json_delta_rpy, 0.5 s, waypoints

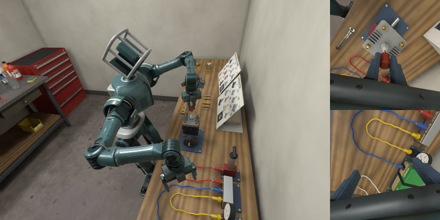R 452 -484 309, 12 -1 -99, 82 57 9, 110. L 413 12 305, 1 0 -100, 87 49 1, 20. Base. Camera 548 -825 992, -27 73 -63, 96 28 -9

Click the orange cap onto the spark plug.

{"right": {"position": {"x": -0.1, "y": 1.1, "z": -0.2}}, "left": {"position": {"x": 0.6, "y": -1.9, "z": -4.0}, "rotation": {"roll": -0.1, "pitch": 0.1, "yaw": 0.1}, "grip": 0.00}, "base": {"forward": 0.6, "left": -0.7, "turn_left": 0.0}}
